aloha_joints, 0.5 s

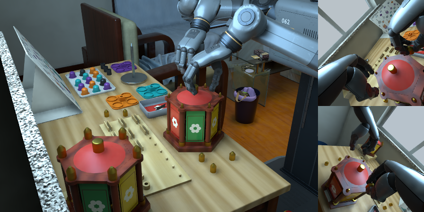R joints 64 66 -42 112 -111 73 -145, 539 -73 204, 9 3 -100, 91 39 9, 6, tips 16 36 122, 25 59 125, 6 59 125, -13 52 121. L joints 66 56 -48 117 62 -77 43, 594 61 216, 6 0 -100, -89 46 -5, 38, tips 17 -19 123, 26 -73 124, 6 -74 125, -15 -74 121. Torso joints 498. Base. Camera 1121 754 627, -42 -77 -48, -87 50 -3
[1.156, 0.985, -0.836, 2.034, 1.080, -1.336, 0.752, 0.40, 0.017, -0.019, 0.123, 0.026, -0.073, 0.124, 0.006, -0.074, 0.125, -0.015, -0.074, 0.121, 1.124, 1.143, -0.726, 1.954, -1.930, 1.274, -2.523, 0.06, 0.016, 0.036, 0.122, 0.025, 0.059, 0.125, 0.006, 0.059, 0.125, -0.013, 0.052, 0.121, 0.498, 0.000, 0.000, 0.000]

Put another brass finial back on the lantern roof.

[0.952, 1.148, -0.767, 1.984, 1.132, -1.133, 0.542, 0.40, 0.017, -0.019, 0.123, 0.026, -0.073, 0.124, 0.006, -0.075, 0.125, -0.015, -0.074, 0.121, 1.137, 1.106, -0.760, 2.076, -1.997, 1.320, -2.367, 0.00, 0.022, 0.069, 0.106, 0.023, 0.036, 0.114, 0.006, 0.045, 0.118, -0.013, 0.052, 0.121, 0.498, 0.000, 0.000, 0.000]
